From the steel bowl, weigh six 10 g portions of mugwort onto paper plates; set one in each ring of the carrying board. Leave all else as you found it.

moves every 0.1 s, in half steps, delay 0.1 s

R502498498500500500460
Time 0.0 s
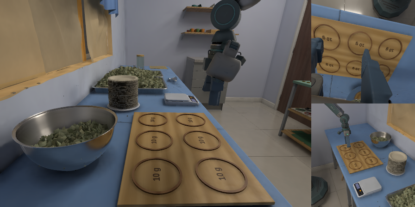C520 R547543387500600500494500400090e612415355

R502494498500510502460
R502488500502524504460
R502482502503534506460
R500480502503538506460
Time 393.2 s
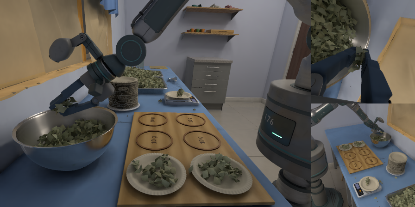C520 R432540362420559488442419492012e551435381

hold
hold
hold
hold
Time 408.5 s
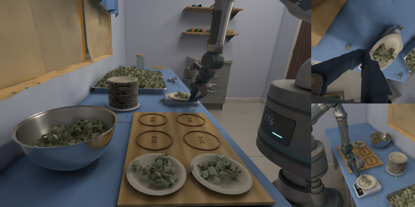C520 R549572480478588541458453578000e577421442

hold
hold
hold
hold
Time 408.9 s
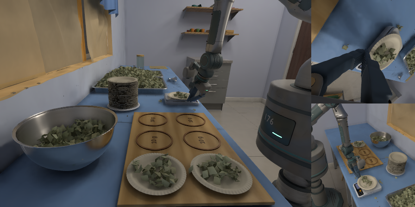C520 R548572481478588541458453578000e577422443

hold
R497496505
R493496512
R492498519
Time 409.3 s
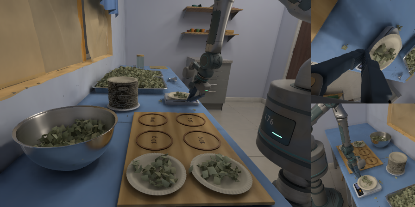C520 R548572482478588541458453578000e577422443

R493498517
R499498506
R504496493
hold
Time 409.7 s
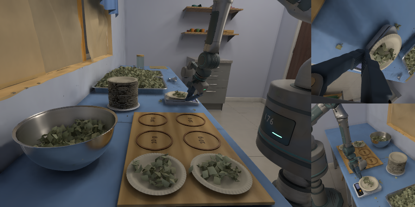C520 R546572484478588541458453578000e577422445

hold
hold
R503480495
R501464494
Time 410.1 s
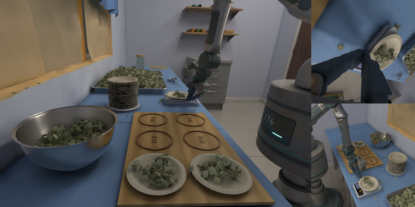C520 R547572483478588541458453578000e577422444

R496466503
R492486516
R487498525
R487498525
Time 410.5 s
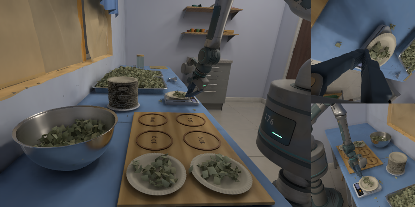C520 R545567485478588541458453578000e580418442

R489496526
R491494522
R496482512
R502468496
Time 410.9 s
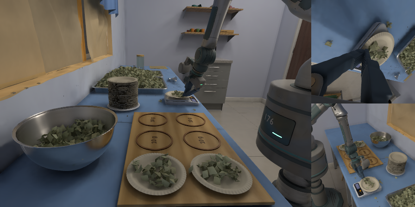C520 R543567490478589541458453578000e580420444

R510456489502496501500
R515456488502492501519
R528462490502482501500
R534470492503474502540
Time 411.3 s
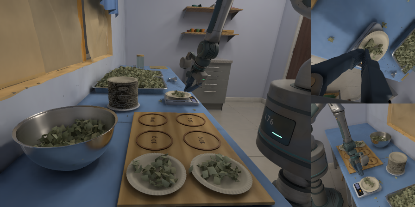C520 R545559488476588541455453576008e584414441

R540474492502468504540
R536476490502470504533
R526484492502480501500
hold
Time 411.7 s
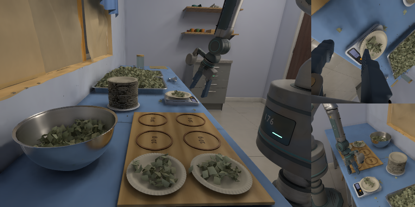C520 R552554487467587537442450565072e593409442

hold
hold
hold
R458492486500492500500
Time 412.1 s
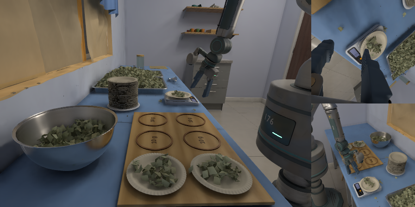C520 R552554487466587537441450563072e594408442

R417488473499482499500
R388486461497478497500
R392486458497478497500
R395484452496478498500
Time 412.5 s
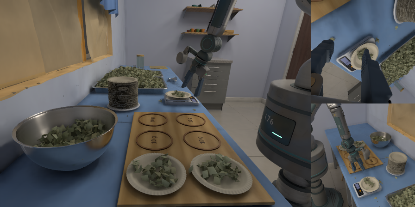C520 R536553481464588532433452557072e589409438

R398484447497478500500
R400486444497478500500
R401486438499480498500
R403486435499480498500
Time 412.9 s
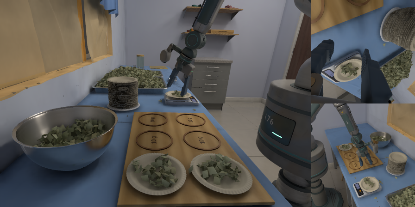C520 R516550472461589524425454548072e582410432

R406486428499480498500
R409486421499480498500
R411486418499480498500
R414488415499480498500
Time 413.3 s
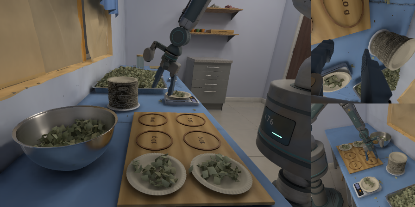C520 R497548458461590518418457537072e575413425

R419488416497480499500
R422488413497482497500
R425486410497482499500
R429486408499482498500
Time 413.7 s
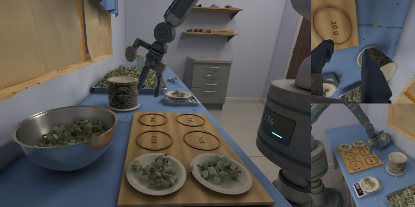C520 R481546441461591512413459527072e568416417

R434488405499480498503
R437488403499482498500
R438488401498482498500
R444488401498482498500
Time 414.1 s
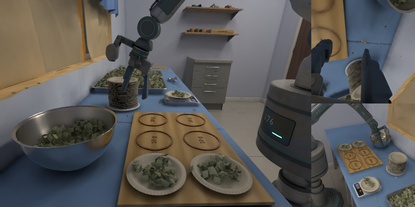C520 R467545422462592507409461516075e562420408

R447486399498482498500
R452488395500482498500
R453488394500482498500
R456490393500484498500
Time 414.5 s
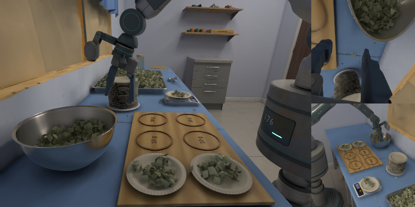C520 R456543402463593502407463504075e557425399

R460488394498484498500
R464488390498484498500
R467488392498482500500
R471490389500484500500
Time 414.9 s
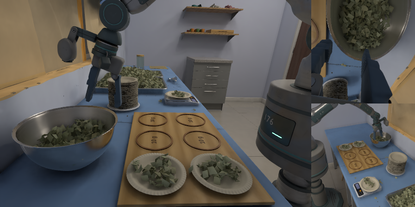C520 R448541380465594498406465494075e553431389

R475492396500484498500
R487494430
R497498473
R502496500
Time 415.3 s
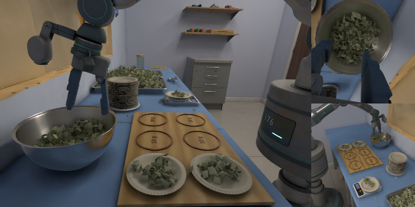C520 R444540363467594496407467486075e550437380

hold
hold
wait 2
R501498504
hold
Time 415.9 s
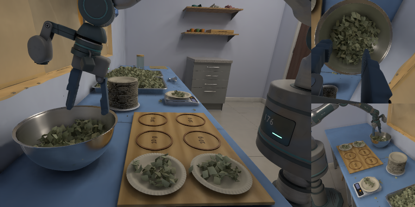C520 R444540363466594495407466486075e550437380

hold
hold
R482520485500486500500
R462544470500472500500
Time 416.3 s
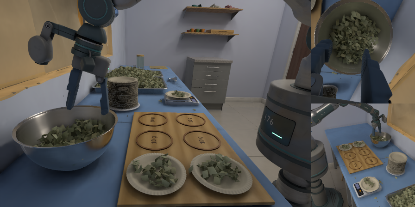C520 R444540364466594495407466486075e550437380

R448564461498464500500
R448560461498464501500
R454562465498468501500
R464568470499472502500
